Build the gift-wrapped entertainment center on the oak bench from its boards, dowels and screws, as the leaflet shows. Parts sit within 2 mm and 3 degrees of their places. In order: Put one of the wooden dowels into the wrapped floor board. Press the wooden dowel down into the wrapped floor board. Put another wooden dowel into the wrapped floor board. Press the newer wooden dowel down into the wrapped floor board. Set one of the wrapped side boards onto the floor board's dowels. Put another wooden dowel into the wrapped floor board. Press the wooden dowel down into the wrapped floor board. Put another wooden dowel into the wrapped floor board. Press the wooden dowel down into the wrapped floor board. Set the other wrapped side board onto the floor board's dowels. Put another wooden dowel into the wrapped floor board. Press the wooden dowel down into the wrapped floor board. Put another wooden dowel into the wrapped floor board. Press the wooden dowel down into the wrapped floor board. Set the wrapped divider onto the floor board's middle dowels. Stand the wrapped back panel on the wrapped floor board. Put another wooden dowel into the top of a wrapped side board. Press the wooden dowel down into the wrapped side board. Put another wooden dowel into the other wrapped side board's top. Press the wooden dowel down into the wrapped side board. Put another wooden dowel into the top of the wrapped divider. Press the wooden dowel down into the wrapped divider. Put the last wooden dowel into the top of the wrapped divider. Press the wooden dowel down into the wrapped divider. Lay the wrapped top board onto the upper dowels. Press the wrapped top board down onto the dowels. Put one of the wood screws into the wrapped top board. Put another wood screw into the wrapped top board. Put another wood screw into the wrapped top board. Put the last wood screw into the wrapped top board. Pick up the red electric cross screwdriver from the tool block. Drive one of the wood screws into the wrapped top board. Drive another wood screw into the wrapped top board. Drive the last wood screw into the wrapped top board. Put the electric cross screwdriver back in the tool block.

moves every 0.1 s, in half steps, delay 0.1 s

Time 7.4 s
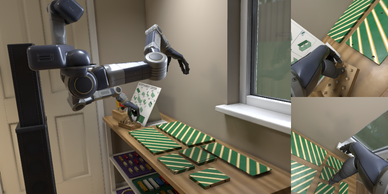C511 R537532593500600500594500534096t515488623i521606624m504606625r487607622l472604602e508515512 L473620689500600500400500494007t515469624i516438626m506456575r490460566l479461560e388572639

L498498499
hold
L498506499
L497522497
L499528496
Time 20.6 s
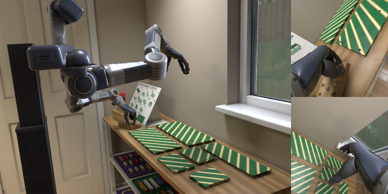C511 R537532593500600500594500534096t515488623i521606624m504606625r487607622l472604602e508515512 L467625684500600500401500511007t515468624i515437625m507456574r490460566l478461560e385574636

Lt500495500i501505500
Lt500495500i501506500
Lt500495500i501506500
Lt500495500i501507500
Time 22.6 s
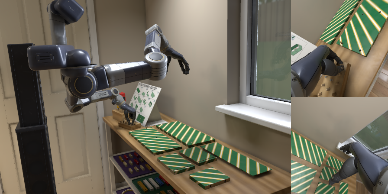C511 R537532593500600500594500534096t515488623i521606624m504606625r487607622l472604602e508515512 L467623684500600500401500511000t515461624i517444626m507456564r490459557l478459552e385574637

L510454456503500503500t502494498m500500502r500499501l501500501e484494500
L516466439503500503500r500500502l501501502e485500495
L517486432t501492497i501508497
L519508432498500499500t501491497i501509497
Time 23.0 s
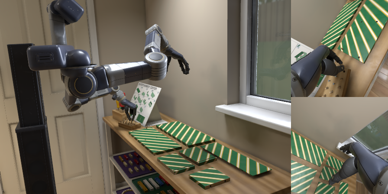C511 R537532593500600500594500534096t515488623i521606624m504606625r487607622l472604602e508515512 L469615676498600502401498511000t516462625i516444626m507456565r490458558l479459552e382573637

L516526439495500495500t501490497m500500499r500499499l500500499
L510534456
L503530479t501491497l500499499
L499520494
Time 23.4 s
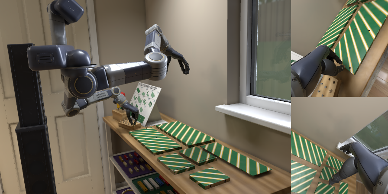C511 R537532593500600500594500534096t515488623i521606624m504606625r487607622l472604602e508515512 L472620664500600500401500511000t516461624i516443626m507456565r490457558l479459552e381579630

hold
hold
hold
L493504496499500496500
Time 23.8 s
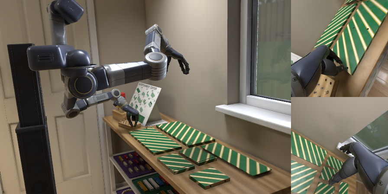C511 R537532593500600500594500534096t515488623i521606624m504606625r487607622l472604602e508515513 L472622663500600500401500511000t516461624i516443626m507456565r490457557l478458552e381580629

L486510493498500492500
L490510494499500494500
L497506497
L500504498
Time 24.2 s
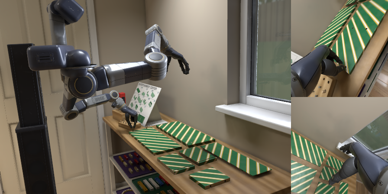C511 R537532593500600500594500534096t515488623i521606624m504606625r487607622l472604602e508515512 L471624662504600499401504511000t516461624i516443626m507456565r490457557l478458552e380582625

L500504498
hold
L497502497
L497504497
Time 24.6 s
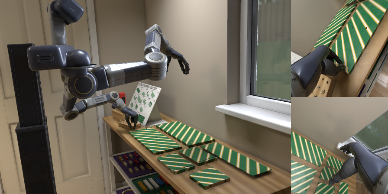C511 R537532593500600500594500534096t515488623i521606624m504606625r487607622l472604602e508515512 L471625662504600499401504511000t516461624i516443626m507456565r490457557l478458552e380582625

hold
L500500498
Li502510497m500499499r499500499
L500500498t500494498i501506498
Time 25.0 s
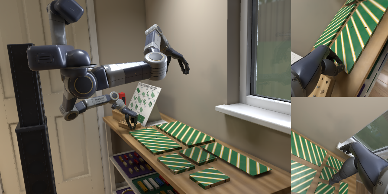C511 R537532593500600500594500534096t515488623i521606624m504606625r487607622l472604602e508515512 L471626662504600499401504511000t516462624i516444626m507455564r490457557l478458552e380583625

Lt500492498i501507498m500500501r500501500l500501501
Lt500493498i501506498r500500501l500500501
Lt500498499i500502499m500501500r500500501l501500500
Lt500501500i500499500m500500499r500499500l500499499
Lt500502500i500498500
Lt500503500i500497500r500500499
Lt500504500i499496500
Lt500505500i499495500m500501504r500500502l500500502
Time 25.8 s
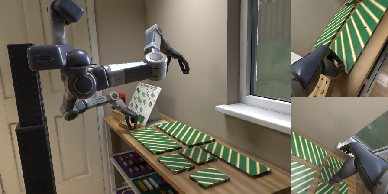C511 R537532593500600500594500534096t515488623i521606624m504606625r487607622l472604602e508515513 L471626662504600499401504511001t515465625i516442626m507455564r490457557l478458552e380583625

Lt500503500m500500504r500503504l501502505
Lm500500503r500502506l500502503
Lm500502504r500500504l501503504
Lm500502504r500499503
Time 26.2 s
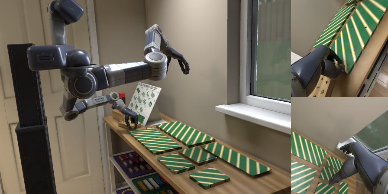C511 R537532593500600500594500534096t515488623i521606624m504606625r487607622l472604602e508515512 L471626662504600499401504511007t515469625i515437626m507456568r490460561l478460555e380583625

Lm499501504r500500502l501501503
hold
Lm500499502r500500502
Lm500499502r500501501l500499501
L500496498
L500482498500500502500e497488515
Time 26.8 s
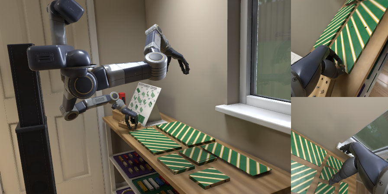C511 R537532593500600500594500534096t515488623i521606624m504606625r487607622l472604602e508515512 L471626662504600499401504511007t515469625i515437626m506457573r490459566l479461559e380583625

L501470498501500504500
L515474494501502506500
L527486494
L519498495501500504500
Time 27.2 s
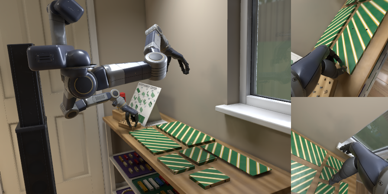C511 R537532593500600500594500534096t515488623i521606624m504606625r487607622l472604602e508515512 L472622662501600500401501512007t515469625i515437626m506457574r490460566l479461559e381580628

L505504497
L500510498
L498514499
L497516497
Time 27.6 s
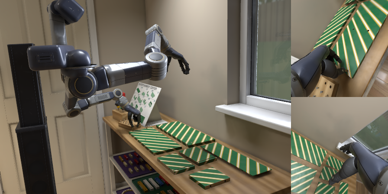C511 R537532593500600500594500534096t515488623i521606624m504606625r487607622l472604602e508515512 L475623662499600500401499512007t515469625i515437626m506457574r490460566l479461559e383580630

L499522496
L500526498
L500526498
L500526498
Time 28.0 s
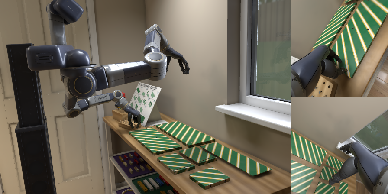C511 R536532592500600500594500534096t515488623i521606624m504606625r487607622l472604602e508515513 L475624662499600500401499512007t515469624i515437626m506457574r490460566l479461559e383580629

hold
L498526499
hold
hold
Lt499500501
